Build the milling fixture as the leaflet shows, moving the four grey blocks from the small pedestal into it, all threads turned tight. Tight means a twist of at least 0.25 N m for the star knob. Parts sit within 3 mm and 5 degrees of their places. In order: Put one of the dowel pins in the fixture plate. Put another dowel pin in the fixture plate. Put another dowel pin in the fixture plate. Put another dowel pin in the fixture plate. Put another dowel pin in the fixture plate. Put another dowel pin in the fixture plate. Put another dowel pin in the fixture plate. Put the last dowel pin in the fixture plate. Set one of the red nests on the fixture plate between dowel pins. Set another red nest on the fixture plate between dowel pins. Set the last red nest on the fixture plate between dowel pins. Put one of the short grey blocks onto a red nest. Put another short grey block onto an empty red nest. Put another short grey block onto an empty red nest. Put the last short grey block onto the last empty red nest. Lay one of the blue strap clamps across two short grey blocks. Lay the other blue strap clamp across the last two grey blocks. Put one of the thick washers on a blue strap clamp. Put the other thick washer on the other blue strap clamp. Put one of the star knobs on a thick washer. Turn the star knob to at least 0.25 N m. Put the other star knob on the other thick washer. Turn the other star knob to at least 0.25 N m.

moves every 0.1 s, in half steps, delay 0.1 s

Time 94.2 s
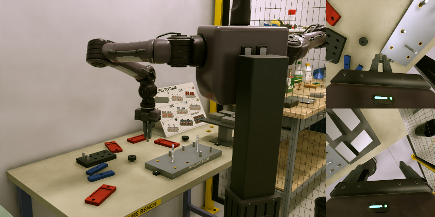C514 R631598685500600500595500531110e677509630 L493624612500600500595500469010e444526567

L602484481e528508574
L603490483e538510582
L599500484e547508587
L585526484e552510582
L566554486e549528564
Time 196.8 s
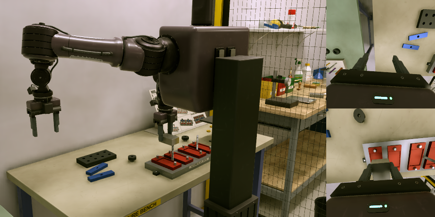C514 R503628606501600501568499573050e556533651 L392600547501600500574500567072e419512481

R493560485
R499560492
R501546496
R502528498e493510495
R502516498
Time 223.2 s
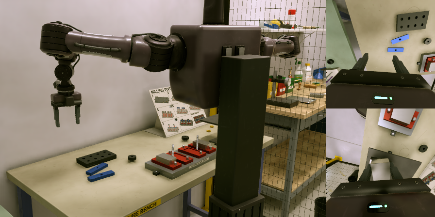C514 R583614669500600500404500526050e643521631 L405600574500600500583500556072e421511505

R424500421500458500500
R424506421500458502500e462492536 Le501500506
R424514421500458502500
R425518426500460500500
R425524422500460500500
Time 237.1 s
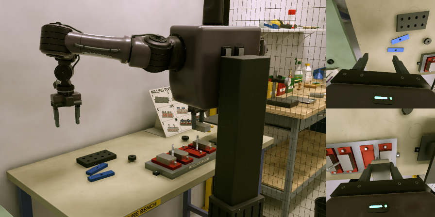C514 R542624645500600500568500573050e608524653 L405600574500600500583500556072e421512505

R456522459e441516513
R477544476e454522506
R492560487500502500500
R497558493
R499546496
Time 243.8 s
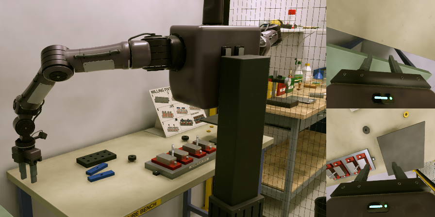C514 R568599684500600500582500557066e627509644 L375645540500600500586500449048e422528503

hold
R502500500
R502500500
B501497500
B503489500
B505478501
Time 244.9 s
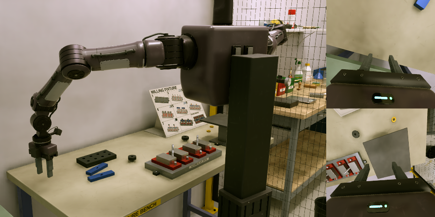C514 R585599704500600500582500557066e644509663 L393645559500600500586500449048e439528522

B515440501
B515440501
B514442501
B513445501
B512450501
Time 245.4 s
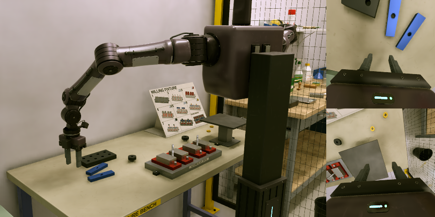C514 R607599729500600500582500557066e665509688 L415645583500600500586500450048e461528546

B511456501
B509465501
B506474500
B504485500
B501494500
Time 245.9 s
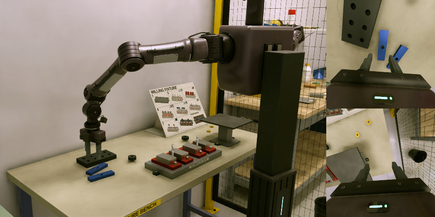C514 R619599742500600500582501558066e677509702 L427645596500600500586500450048e473528559

hold
hold
hold
hold
hold
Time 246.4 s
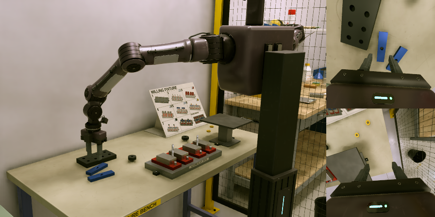C514 R618598742500600500582500558066e677509702 L427645595500600500587500450048e473528559

hold
hold
hold
hold
L504510501
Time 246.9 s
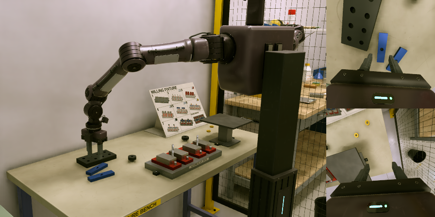C514 R618599742500600500582500558066e677509702 L427645596500600500586500450048e474528559

L507520507
L510526510
L510526508500502500500
L505520505
L504512501
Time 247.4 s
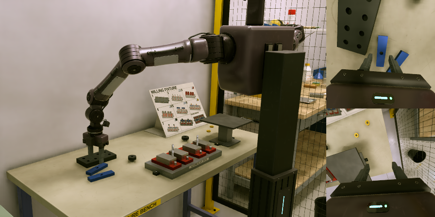C514 R618599742500600500582500558066e677509702 L428651598501600500586499449048e473532563

L504504499
hold
hold
hold
L501510496
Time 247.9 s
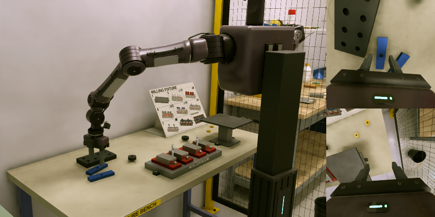C514 R618599742500600500582500558066e677509702 L429652598500600500586500449048e473532563

L502522491
L503526493
L502524498
L502518500
L502512500500500502500
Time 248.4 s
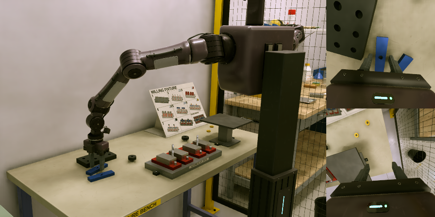C514 R618599742500600500582500558066e677509702 L429659597500600500586500449048e474536566

hold
hold
L502498500
hold
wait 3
L502498498
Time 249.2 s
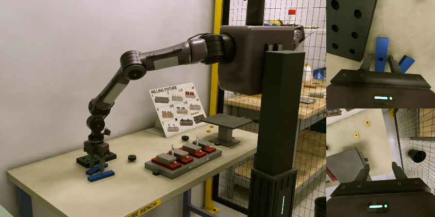C514 R618599742500600500582500558066e677509702 L429660597500600500586500449048e474537567

hold
hold
hold
L502498500500500500460
L502498500500500500460
L502498500500500500460
hold
L502498498500500500466
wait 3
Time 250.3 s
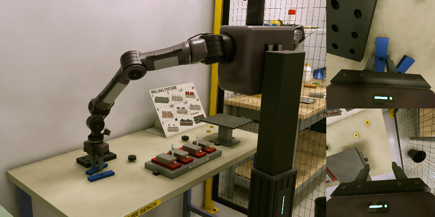C514 R618599742500600500582500558066e677509702 L429660597500600500586500449030e474537567

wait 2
L502480500
L502458500
L502434500
L504416499
L504398499
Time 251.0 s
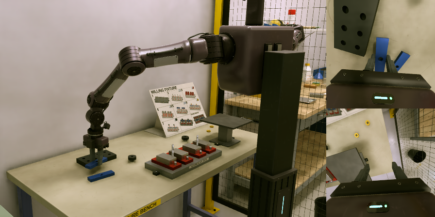C514 R618599742500600500582500558066e677509702 L428645597500600500586500449030e474530560

L504390499
L511390502
L521400506e508472464
L553428521500502500500e511482470
L585460533500504500500e509494474
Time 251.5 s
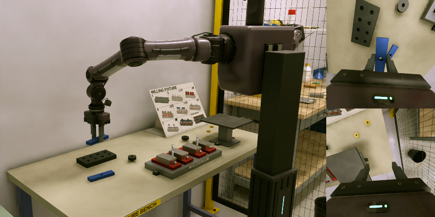C514 R618599742500600500582500558066e677509702 L436621600500600500586500448030e477522546

L603482538500506500500e505500483
L605492539500506500500e501500496
L605498539500506500500e497500505
L605500539500506498500e493500516
L605502539500506498500e487500527
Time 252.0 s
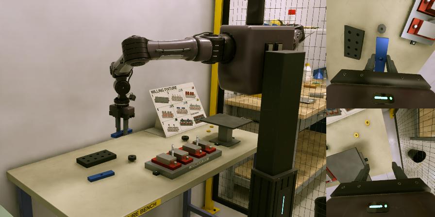C514 R618599742500600500582500558066e677509702 L462621610499600500583500444030e478522544

L605502539502506500500e486498535
L605500539502506500500
L605500537500506498500
L605502537500506498500
L605502539500506500500
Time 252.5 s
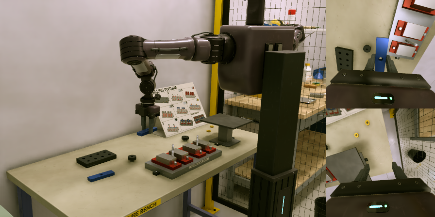C514 R618599742500600500582500558066e677509702 L490622621500600500580500440030e474522556

L603500540500506500500e485500592
L603500540500506500500e488500602
L603500540502504500500e499508606
L607502537502504498500e509510612
L604502536500506500500
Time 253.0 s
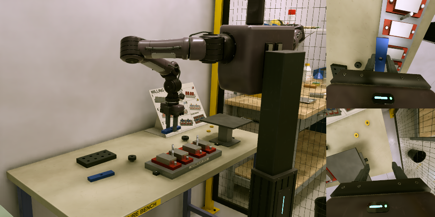C514 R618599742500600500582500558066e677509702 L519623632500600500577500436030e472523584

L600502536500506500500
L592506534500506498500
L578510528
L561516519502504500500
L545516514
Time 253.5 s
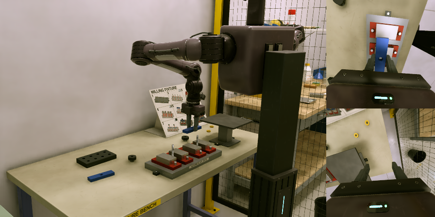C514 R619599743500600500582500558066e677509702 L543627642499600500573500432030e481530610

L530512509
L517506505
L506502501
hold
hold
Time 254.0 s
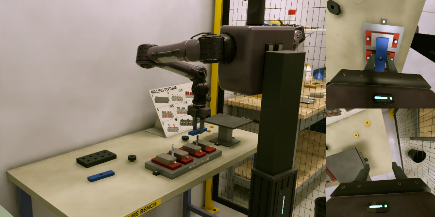C514 R619599742500600500582500558066e677509702 L546629643500600500573500432030e484532614

hold
hold
L499498496
L499498494
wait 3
L499498496
L499502494500502500500
L497506493
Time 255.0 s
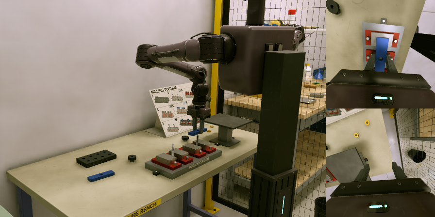C514 R619599742500600500582500558066e677509702 L546629643500600500573500431030e484533614

L497508493
L499508494e500498502
L499508496
L500506498
L502508498
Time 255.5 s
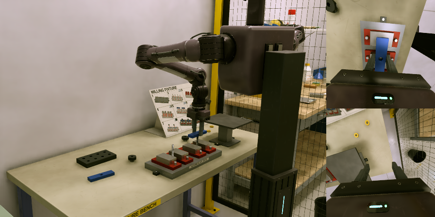C514 R619599742500600500582500558066e677509702 L546632642500600500573500431030e484534614

L499508496
L499508496
L500508498
L500508498
L499506496
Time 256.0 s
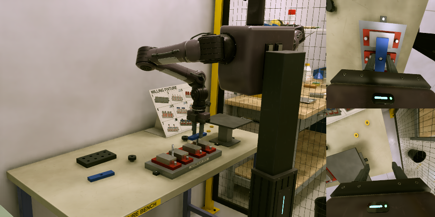C514 R619599742500600500582500558066e677509702 L546635642500600500573500431030e485535614

L499508496
L499508496
L499508496
L500508498
L500508498
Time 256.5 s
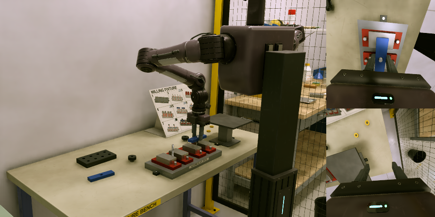C514 R619599742500600500582500558066e677509702 L546638642500600500573500431030e485537614

L500506498
L499506496
L499508496
L499508496
L500508498
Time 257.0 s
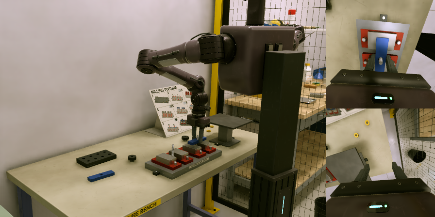C514 R619599742500600500582500558066e677509702 L546641642500600500573500431030e486539614

L500508498
L500508498
L499506496
hold
hold
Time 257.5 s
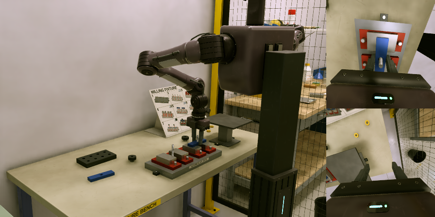C514 R619599742500600500582500558066e677509702 L546643642500600500573500431030e486540614

L500496498
hold
hold
hold
L500500498500500500518
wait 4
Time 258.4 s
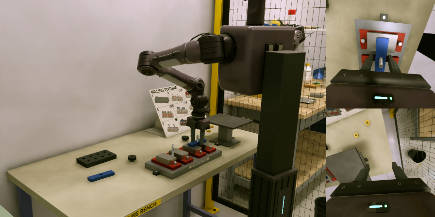C514 R619599742500600500582500558066e677509702 L546643642500600500573500431048e486540614

hold
L499496496
L499482494
L495466497500502500500
L487446498
L474436501500504500500
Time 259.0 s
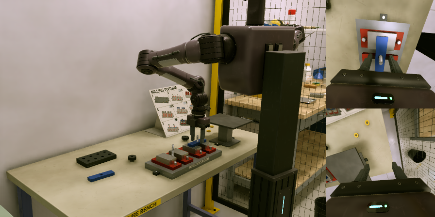C514 R619599742500600500582500558066e677509702 L545638642500600500572500431048e484536613

L447448502500508500500
L425470504500512500500
L408494507500516500500e471470444
L400510508500518500500e476474448
L398516509500518500500
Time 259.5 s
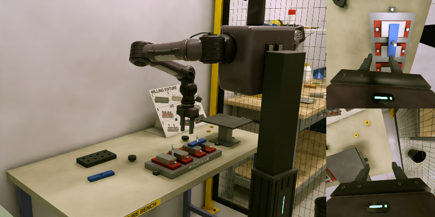C514 R618599742500600500582500558066e677509702 L524630644500600500563500422048e476527599

L399516506500516500500
L399516506500516500500
L399516506500516500500
L400516508500518500500
L398518509500518500500
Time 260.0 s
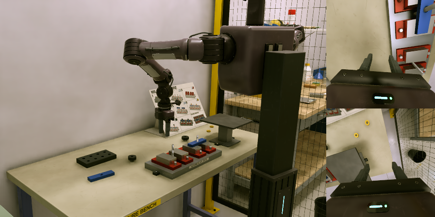C514 R619599742500600500582500558066e677509702 L496635647501600499550499413048e473525589

L398518509502516500500e500494498
L399516506502516502500
L399516506500518502500
L406518507500516500500
L414520508500514500500
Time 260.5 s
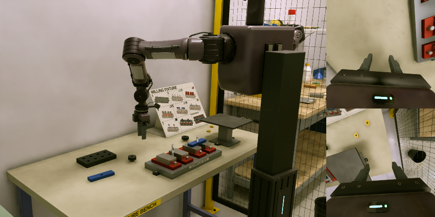C514 R618599742500600500582500558066e677509702 L471640649501600499536499407048e474526590

L424522506500514502500
L440520503500510502500
L458516502502506502500
L474510501502504502500
L486506499500504500500e506518513
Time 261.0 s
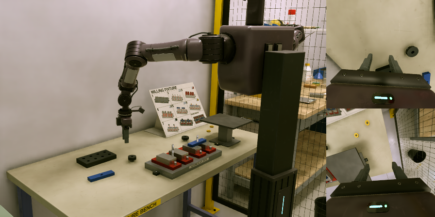C514 R618599742500600500582500558066e678509702 L453645651500600500527500404048e475529596

L494502499
hold
hold
hold
hold
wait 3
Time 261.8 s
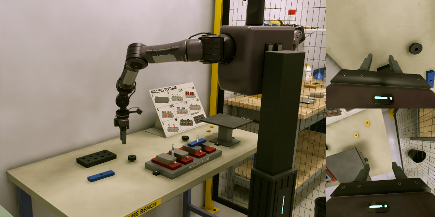C514 R618599742500600500582500558066e678509702 L452646651501600500526499403048e476531596

B500500501
B500502510
B499504525
L499500494 B498506541
B498509554
B498511563
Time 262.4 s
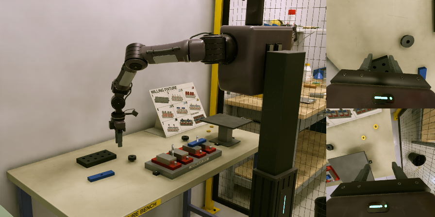C514 R595599741500600500573500568066e663509708 L443646627500600499539499408048e474531579

B498511566
B497511566
B497510562
B498508554
B499506541
